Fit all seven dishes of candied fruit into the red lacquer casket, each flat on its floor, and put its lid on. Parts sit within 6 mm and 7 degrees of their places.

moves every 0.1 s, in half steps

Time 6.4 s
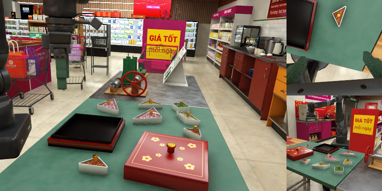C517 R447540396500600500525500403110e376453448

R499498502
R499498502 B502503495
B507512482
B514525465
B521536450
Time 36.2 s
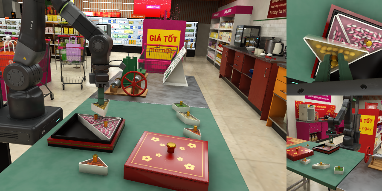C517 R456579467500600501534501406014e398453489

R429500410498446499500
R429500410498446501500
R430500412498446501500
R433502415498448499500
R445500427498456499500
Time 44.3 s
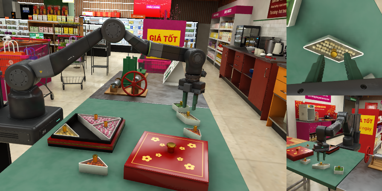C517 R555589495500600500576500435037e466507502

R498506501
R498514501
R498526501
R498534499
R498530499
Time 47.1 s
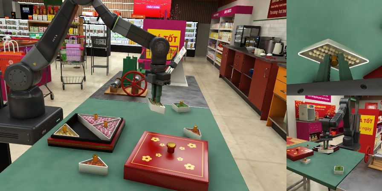C517 R513579483501600500564500423014e436472495

R390498469499510502500
R391498467499512502500
R390498469500512500500
R390498469500512500500
R393498468500512500500
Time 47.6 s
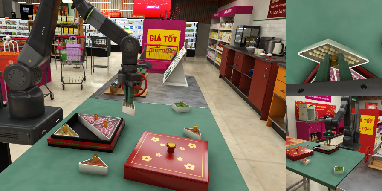C517 R484579474501600500556500417014e417460491

R393498468499512502500
R390498469499510502500
R390500469500510500500
R390500469500512500500
R392500470499512502500
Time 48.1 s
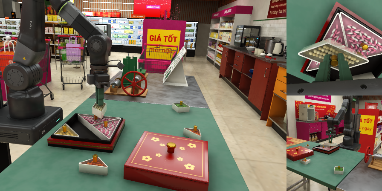C517 R455579466501600500546500411014e397453488

R396502471499512502500
R408502473500510500500
R423500477500508500500
R448500485499506502500
R469500491
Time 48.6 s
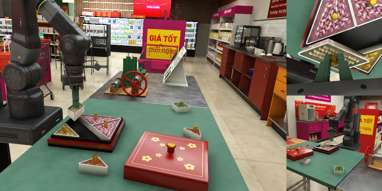C517 R435580460500600500540500408014e382451488

R487500496
hold
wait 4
R501500502
hold
hold
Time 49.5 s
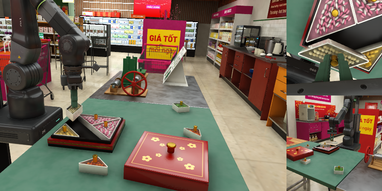C517 R434580460500600500540500408014e382451488

hold
R498508499
R499518498
R500526500
R500528500
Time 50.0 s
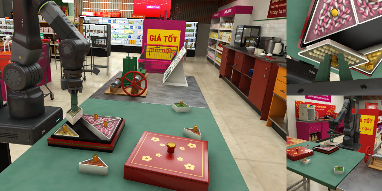C517 R434584459500600500540500408014e386451487

R500530500
R498530499
R498528501
R497526503
R498522506
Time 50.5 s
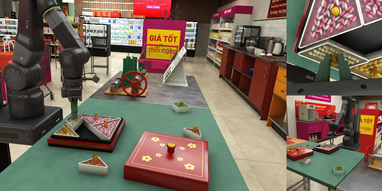C517 R434592460500600500540500408014e395453485

R499516504
R498510501
R498506501500502500523
hold
R498500501500500500500
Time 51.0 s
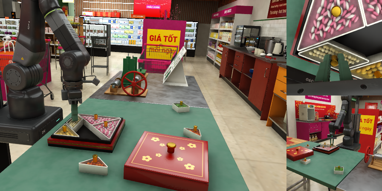C517 R434594460500600500539500408016e398454485

hold
hold
R500500500
hold
hold
R500484500
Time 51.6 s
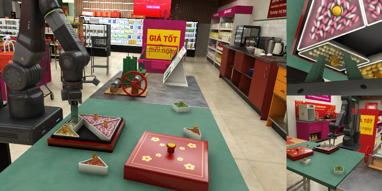C517 R434594460500600500539500408037e398454485

R500470500
R499464498
R502468494500502500500
R510480480500506500500
R520494462500508500500
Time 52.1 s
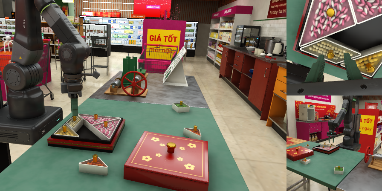C517 R435587457500600500537500407037e390452486

R533500439500512500500
R540500422500518500500
R545500411500520500500
R547500406500520500500
R550500402498522499500
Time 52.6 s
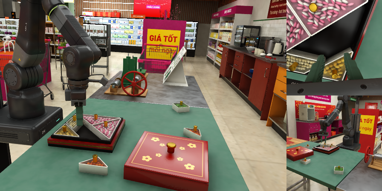C517 R447587435500600501521501402037e402456476

R550500402498522499500
R550502404498522499500
R548504404498522499500
R548506404498522499500
R546506407500520500500
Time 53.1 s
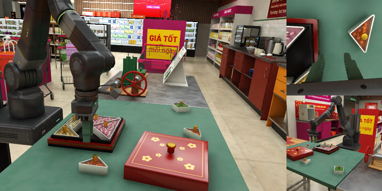C517 R460588408500600500500500400037e415464461

R541506418500518500500
R535506433498514499500
R522502454498510499500
R514500475498506499500
R505498491
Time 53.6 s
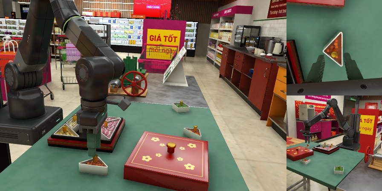C517 R467590395500600500490500400037e422472451

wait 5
R497496503
hold
R497498503
hold
hold
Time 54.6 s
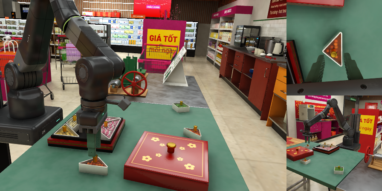C517 R467590395500600500490500400037e422472451

R499504504
R501514504
R499526504
R499534504
R498528501
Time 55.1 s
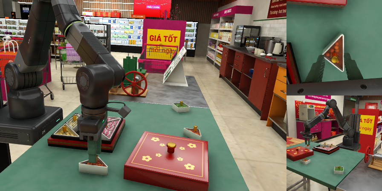C517 R467596395500600500490500400037e424474449

R499518502
hold
R497502503
R497498503500502500463
hold
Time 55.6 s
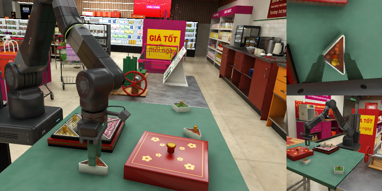C517 R467598395500600500489500401037e426475448

R499498502500500500500
hold
hold
hold
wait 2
R498482501
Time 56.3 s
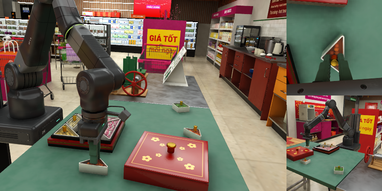C517 R467598395500600500490500401014e426475448

R498464506
R497438518
R494422536
R489430559500498500500
R485452579
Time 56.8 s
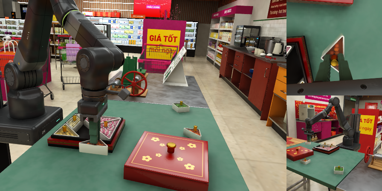C517 R466583402500600500490500400014e418467457

R484476595500498500500
R482490601
R485498594500498500500
R485498577
R490498555
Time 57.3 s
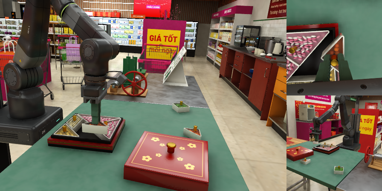C517 R462580426500600499492499400014e410459471

R492498533
R495500515
hold
R499498502
hold
R500500500
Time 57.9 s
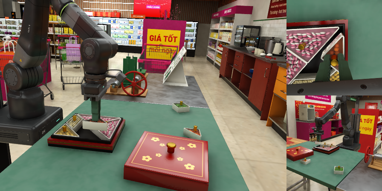C517 R461580430500600500492500400014e408458473

R498508499
R498518501
R498524501
R499528502
R498530501
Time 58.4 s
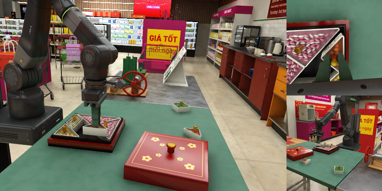C517 R461586430500600500492500400014e412460472

R498530501
R501528498
R503526497
R502522499
R501516498
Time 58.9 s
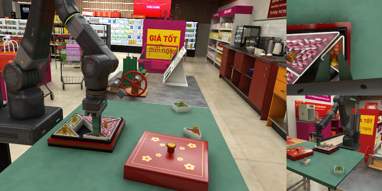C517 R462593430500600500492500400014e417463469

R500508500
R499506502500500500523
hold
hold
R498498499
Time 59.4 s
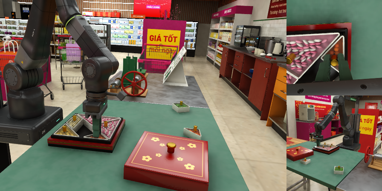C517 R462595430500600500492500400019e419464468

hold
hold
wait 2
R499484502
R501472502
R513472506
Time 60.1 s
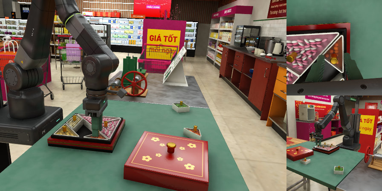C517 R462592430500600500492500400037e417463469

R530482511500498500500
R556490517
R577496523
R592500527
R602500528501498498500
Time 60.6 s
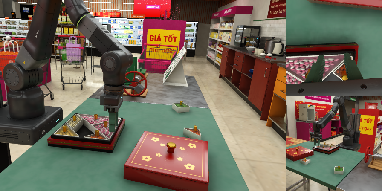C517 R479589434500600500493500400037e424466472

R606500530
R605498531
R605498531500498500500
R605498531
R606498530
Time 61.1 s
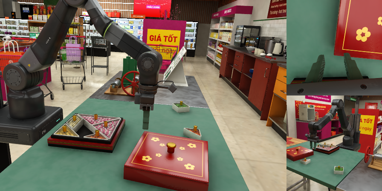C517 R507589442499600500494500400037e440476475

R606498530501498498500
R606500530
R606500530
R605498531
R604498529501498498500
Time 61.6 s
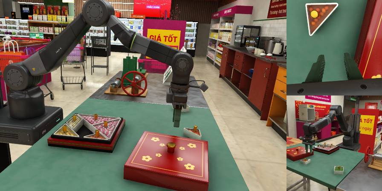C517 R536589450500600500495500400037e456493478

R591498525
R573498520
R550498515
R531498509
R513498504
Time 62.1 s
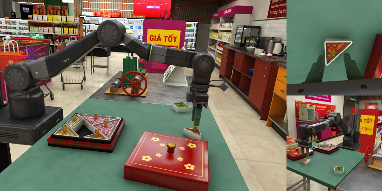C517 R554589455500600500496500400037e467510481

R504498501500498500500
hold
hold
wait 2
R496498499
hold
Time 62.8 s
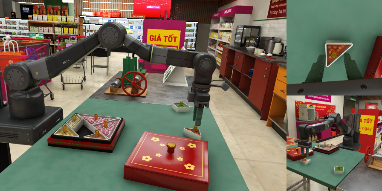C517 R555589455500600500497500400037e468511481

R496498499
hold
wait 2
R499506502
R499514502
R499526502
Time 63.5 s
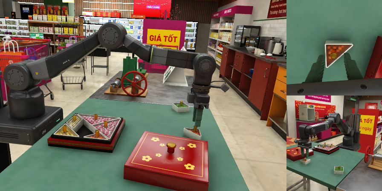C517 R555591455500600500497500400037e468511481

R498532501
R498530501
R498518501
R498508501
hold
